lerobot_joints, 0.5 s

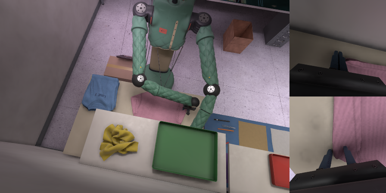R joints 74 -5 -104 80 -104 78 89, 639 315 18, 0 -6 -100, 0 -100 6, 37. L joints 79 19 -118 40 72 -22 -132, 1170 284 25, 70 -1 -71, 0 -100 1, 2. Torso joints 738. Camera 1159 -45 1434, -38 -3 -93, -18 98 4
{"right_j1.pos": 74.0, "right_j2.pos": -5.4, "right_j3.pos": -104.2, "right_j4.pos": 79.6, "right_j5.pos": -104.4, "right_j6.pos": 78.2, "right_j7.pos": 89.2, "right_grip.pos": 33, "left_j1.pos": 79.0, "left_j2.pos": 19.4, "left_j3.pos": -118.1, "left_j4.pos": 40.0, "left_j5.pos": 71.9, "left_j6.pos": -21.9, "left_j7.pos": -132.1, "left_grip.pos": 2, "t1.pos": 737.7}

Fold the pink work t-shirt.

{"right_j1.pos": 73.7, "right_j2.pos": -6.0, "right_j3.pos": -104.8, "right_j4.pos": 78.8, "right_j5.pos": -104.6, "right_j6.pos": 78.5, "right_j7.pos": 89.2, "right_grip.pos": 25, "left_j1.pos": 78.9, "left_j2.pos": 19.3, "left_j3.pos": -118.0, "left_j4.pos": 39.8, "left_j5.pos": 72.1, "left_j6.pos": -21.9, "left_j7.pos": -132.4, "left_grip.pos": 0, "t1.pos": 737.5}
